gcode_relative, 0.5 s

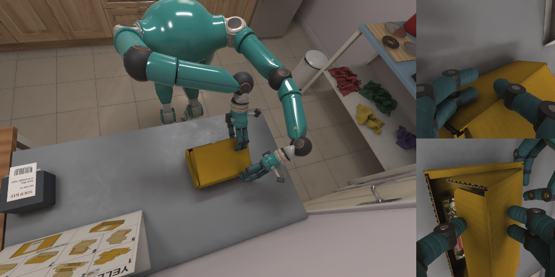R 596 61 136, 47 -1 -88, 88 -2 47, 43, tips 0 -29 146, 12 31 146, -12 31 147. L 723 73 67, 10 -75 -66, -13 -67 74, 16, tips 0 17 145, 12 -16 147, -12 -16 146. Base. Camera 810 -226 798, -35 26 -90, 31 94 15

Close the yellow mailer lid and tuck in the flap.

T1 G91 G1 X-4.6 Y0.4 Z-23.9 A0.1 B12.8 C0.0 S36.3
T1 M100 (thumb) 0.0 -2.5 0.0
T2 G91 G1 X0.0 Y0.0 Z0.0 A0.0 B0.0 C0.0 S14.5
